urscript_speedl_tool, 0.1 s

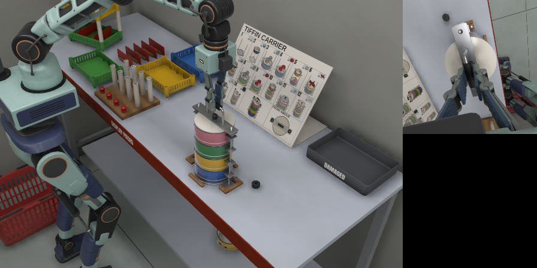R 37 738 1057, 1 100 1, -78 1 -62, 14. Base. Camera 1011, 0 63 78, 100 0 0

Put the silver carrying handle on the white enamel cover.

speedl(in_tool([0.006, 0.006, 0.000, -0.02, 0.02, 0.00]), a=5)
rq_move(192)
set_base([0.000, 0.000, 0.00])
